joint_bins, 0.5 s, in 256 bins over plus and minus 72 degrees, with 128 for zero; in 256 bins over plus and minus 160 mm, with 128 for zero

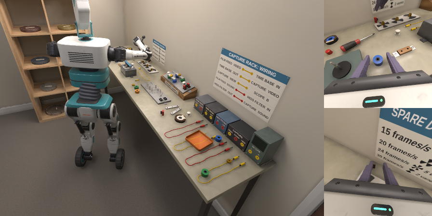R joints 71 37 -62 69 -151 79 66, 713 -416 94, 55 -45 -70, -63 -77 0, 38. L joints 66 0 -43 28 91 -63 107, 676 -61 31, 19 -81 -56, -97 -23 1, 64. Torso joints 351. Base. Camera -1322 -552 818, 82 -2 -57, 2 -100 7

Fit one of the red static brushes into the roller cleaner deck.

128 128 128 128 128 128 128 76 127 128 128 127 128 129 127 47 128 128 128 128
